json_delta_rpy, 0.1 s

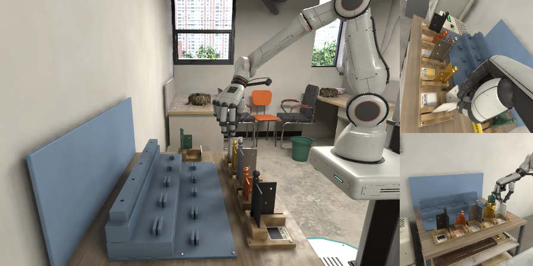R 516 -109 91, 6 4 -100, 57 82 7, 6, tips 22 49 176, 34 74 177, 9 80 177, -15 61 79, -31 60 72. Base. Camera 675 801 359, -3 -96 -29, -100 4 0

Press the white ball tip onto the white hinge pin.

{"arm": {"position": {"x": -1.6, "y": -0.3, "z": 13.0}, "grip": 0.17, "thumb": {"thumb_x": 0.0, "thumb_y": -5.7, "thumb_z": -0.4}, "index": {"index_x": 0.0, "index_y": 7.8, "index_z": -0.1}, "middle": {"middle_x": 0.0, "middle_y": 8.0, "middle_z": -0.1}, "ring": {"ring_x": 0.0, "ring_y": 1.0, "ring_z": 3.0}, "little": {"little_x": 0.0, "little_y": 1.0, "little_z": 2.0}}}
